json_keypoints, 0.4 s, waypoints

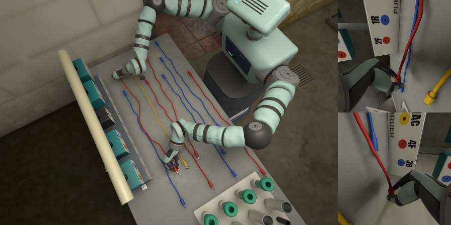R 691 -301 55, 3 -72 -70, 100 5 0, 3, tips 13 29 104, 13 52 105, 6 37 53. L 668 296 56, -2 72 -70, -100 -3 0, 3, tips 13 -28 104, 13 -50 105, 5 -37 53. Base. Camera 693 319 912, -15 -30 -94, -87 50 -2
{"right": {"points": [686.8, -215.4, 139.0, 679.4, -301.8, 55.3, 702.0, -300.7, 55.2], "thumb": [12.7, 29.2, 103.8], "index": [12.9, 51.7, 105.1], "middle": [5.5, 37.1, 53.2]}, "left": {"points": [670.1, 210.0, 139.4, 656.1, 295.5, 55.7, 679.2, 296.2, 55.7], "thumb": [13.1, -27.9, 104.4], "index": [13.4, -50.1, 105.2], "middle": [5.2, -37.0, 53.2]}, "base": [0.0, 0.0, 0.000]}

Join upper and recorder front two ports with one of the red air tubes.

{"right": {"points": [663.4, -199.0, 251.6, 680.3, -285.3, 169.3, 699.4, -278.5, 168.6], "thumb": [14.2, 38.5, 100.7], "index": [14.6, 41.6, 102.0], "middle": [5.5, 37.1, 53.1]}, "left": {"points": [645.6, 191.2, 251.9, 657.8, 277.8, 169.1, 676.9, 272.1, 168.3], "thumb": [14.5, -38.9, 101.1], "index": [15.1, -39.1, 101.2], "middle": [5.1, -37.0, 53.0]}, "base": [-0.1, 0.0, 0.000]}
